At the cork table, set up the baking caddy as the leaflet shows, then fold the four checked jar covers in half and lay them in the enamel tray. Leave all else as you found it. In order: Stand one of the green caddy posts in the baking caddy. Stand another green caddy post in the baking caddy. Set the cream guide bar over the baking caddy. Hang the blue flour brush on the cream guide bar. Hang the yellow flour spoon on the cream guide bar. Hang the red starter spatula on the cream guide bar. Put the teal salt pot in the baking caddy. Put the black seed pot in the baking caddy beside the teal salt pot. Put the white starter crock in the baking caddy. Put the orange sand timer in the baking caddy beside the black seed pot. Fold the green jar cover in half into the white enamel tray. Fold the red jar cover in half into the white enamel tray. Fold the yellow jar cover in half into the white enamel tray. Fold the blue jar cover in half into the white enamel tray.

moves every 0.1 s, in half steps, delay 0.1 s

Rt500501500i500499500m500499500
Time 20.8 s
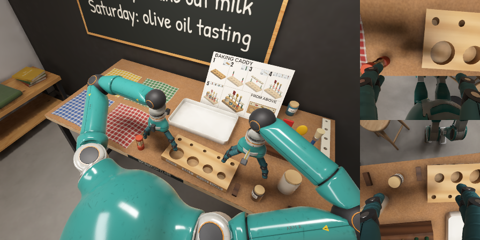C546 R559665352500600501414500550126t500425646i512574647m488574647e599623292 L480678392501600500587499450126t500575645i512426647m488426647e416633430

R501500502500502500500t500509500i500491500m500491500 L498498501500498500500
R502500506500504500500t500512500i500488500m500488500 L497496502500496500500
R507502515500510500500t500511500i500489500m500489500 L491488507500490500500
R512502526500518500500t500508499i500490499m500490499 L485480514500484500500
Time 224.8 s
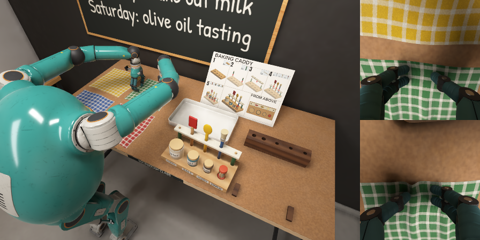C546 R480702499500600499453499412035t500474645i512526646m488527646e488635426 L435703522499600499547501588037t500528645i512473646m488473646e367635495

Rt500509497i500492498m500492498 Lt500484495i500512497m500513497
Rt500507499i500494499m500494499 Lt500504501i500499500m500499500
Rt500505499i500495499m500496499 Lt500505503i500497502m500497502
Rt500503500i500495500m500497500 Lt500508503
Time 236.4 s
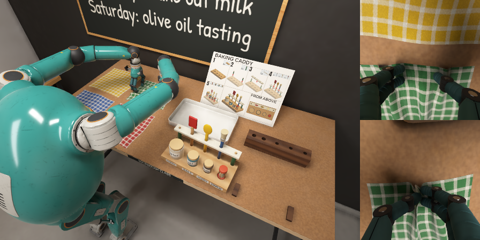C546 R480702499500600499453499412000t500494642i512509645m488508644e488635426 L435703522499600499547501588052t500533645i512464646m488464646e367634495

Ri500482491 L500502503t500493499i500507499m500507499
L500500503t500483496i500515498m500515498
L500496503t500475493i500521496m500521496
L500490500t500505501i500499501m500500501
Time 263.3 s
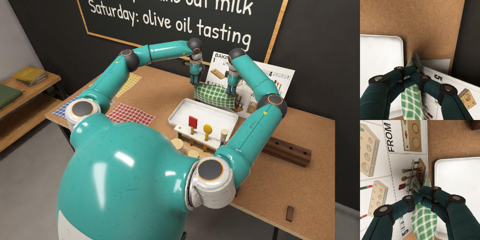C546 R569667464514596525455529415000t500496641i512508645m488508645e575619377 L526669488514596524544472585000t500493641i512485644m488485645e446618451

R500522500 L501522502
R498512501 L498510501
R500504500 L500504500
hold
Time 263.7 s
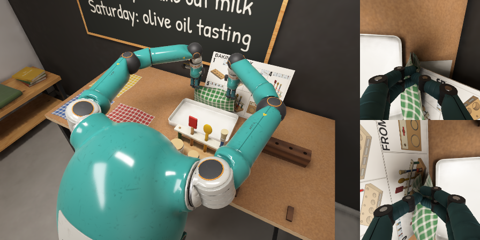C546 R569671464515596525456529415000t500496641i512508645m488508645e575620377 L526673488515596525544471585000t500493641i512485644m488485645e446620451

hold
hold
R498502494 L498502494
R494504489 L494504489498500501500
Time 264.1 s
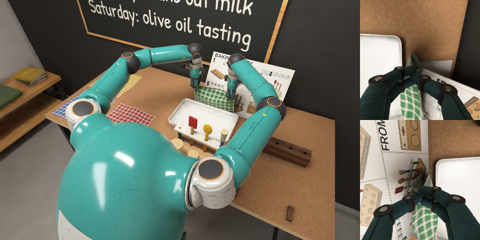C546 R569671464515596525455529415000t500496641i512508645m488508645e576620376 L526673488515596525544471585000t500493641i512485644m488485645e445620451

R490510480498500501500 L487508480497500502500
R482514471497500502500 L484514469497500502500
R480516465495500504500 L480518465497500502500
R480514465495500504500 L479516463495500504500
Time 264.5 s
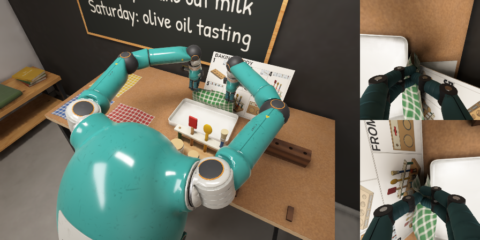C546 R566674459514596524455527415000t500496641i512508645m488508645e579621373 L523675483513596523545473585000t500493641i512485644m488485645e441621452

R480516465495500504500 L479516463
R482518463495500504500 L480518465494500502500
R481518466494500502500 L481520466494500502500
R483520468492500503500 L483518468492500503500
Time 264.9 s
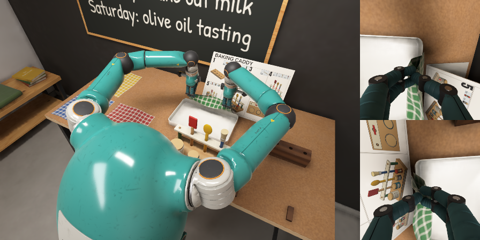C546 R562677451512597521454524414000t500496641i512508645m488508645e583623370 L519679475512597520545477586000t500493641i512485644m488485645e437622454

R482522471494500505500 L484520469494502505500
R484520472494500505500 L482522471494500505500
R484520472492500503500e505502494 L482522471491500505500
R482522471492500503500 L482522471491500505500
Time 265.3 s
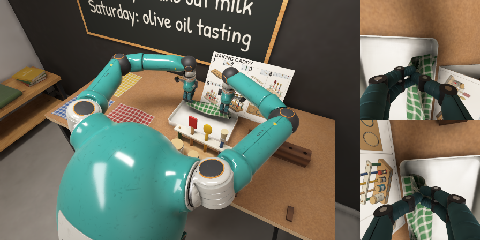C546 R558682445509598516454518413000t500496641i512508645m488508645e585625368 L515684468509598515546482587000t500493641i512485644m488485645e434624454

R484522472494500505500 L484522472492500503500
R485522474494500505500 L485522474494500505500
R486520475492500503500 L486520475494500505500
R487520477492500503500 L487520477494500502500
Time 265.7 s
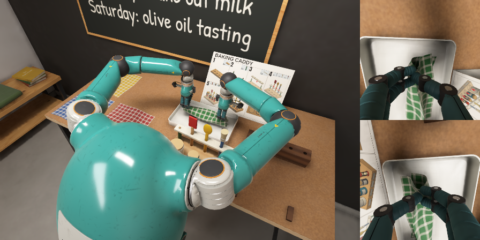C546 R555687439506599511453512412000t500496641i512508645m488508645e586627366 L511688462505599510546489588000t500493641i512485644m488485645e433626454

R487520477494500505500 L487522480494500502500
R488518479495500504500 L488520479495500504500e496502501
R492512486497500502500 L492514483495500504500
R495508491 L497506492
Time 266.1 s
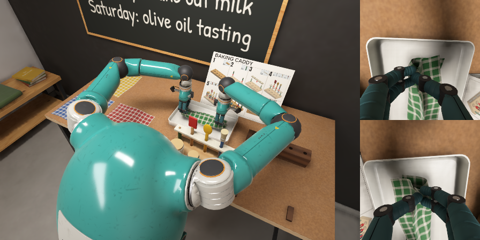C546 R552691434504600507453508412000t500496641i512508645m488508645e587629365 L509693457503600506547493588000t500493641i512485644m488485645e432627455

R498504497498500501500
Lt500482487
hold
hold
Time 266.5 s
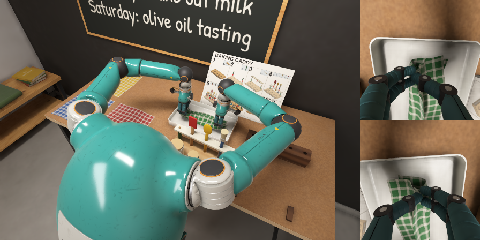C546 R552692433503600506453506412000t500496641i512508645m488508645e587629365 L508693457503600505546494588000t500493641i512485644m488485645e432627455

hold
R498502494 L496502495
R494504489498500501500 L494504489498500501500
R491506482496500501500 L488508481497500502500
R489508476496500501500 L486510475497500502500
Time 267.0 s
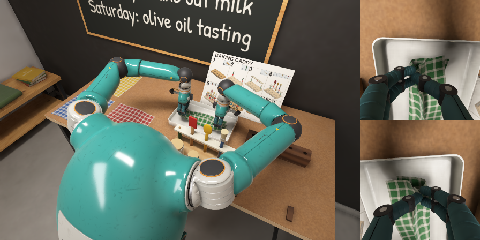C546 R551693431502600504453505412000t500496641i512508645m488508645e587630364 L507694454502600504547495588000t500493641i512485644m488485645e431628455

R488512474497500502500 L486512475496500501500
R487514477495500504500 L488514479494500502500
R491514482495500504500 L491514482495500504500
R492514486497500502500 L492514486495500504500
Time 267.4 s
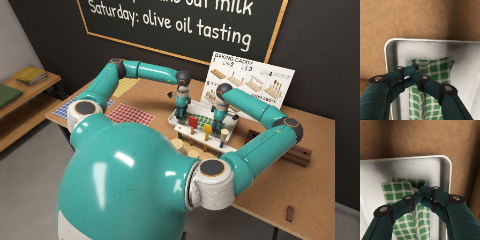C546 R548695426501600501453501412000t500496641i512508645m488508645e588631363 L504697449501600501547499588000t500493641i512485644m488485645e430630455

R494512489497500502500 L494512489
R495508494 L495510494
R498504497
hold
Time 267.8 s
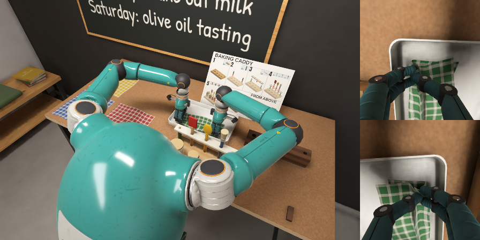C546 R547697424499600500453500412000t500496641i512508645m488508645e588632363 L503699448500600500547500589000t500493641i512485644m488485645e429631455

hold
Rt500518489
Rt500511494i500489495m500489495 Lt500492494i500512496m500513495
Rt500496501i500501500m500502500 Lt500511502i500503500m500504499
Rt500486504i500510502m500510502 Lt500525504i500496502m500497501
Rt500483504i500512502m500512502 Lt500527505i500494502m500495502
Li500494502m500494502
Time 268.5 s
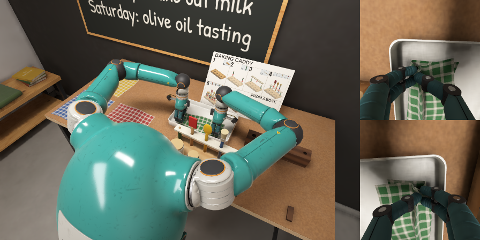C546 R547697424499600500453500412007t500488644i512512645m488512645e588632362 L503699448500600500547500589006t500508643i512485645m488485645e429631455

Rt500494501i500505501m500505501 Lt500508501i500497501
Rt500499500 Lt500501500m500499500
hold
hold
R500496500 L500496500
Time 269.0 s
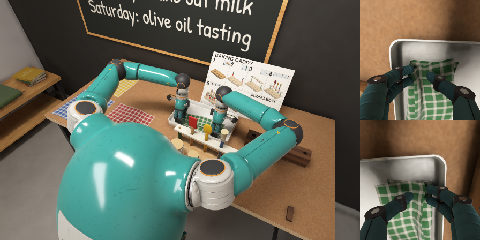C546 R547697424499600500453500412023t500479645i512519647m488519647e588632362 L503699448500600500547500588022t500521645i512481647m488481647e429631455

R501490502 L500490500
R501482502e500482500 L500482500
R501476502 L501476502
R500472500 L501472502
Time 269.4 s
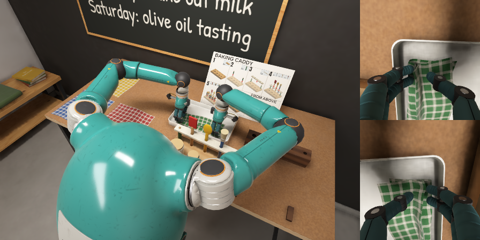C546 R547694425500600500453500412023t500479645i512519647m488519647e588629362 L503695448500600500547500588022t500520645i512481647m488481647e429629455

R500476500 L500474500
R501480502 L502480499
R501486502 L500488500
L500494500
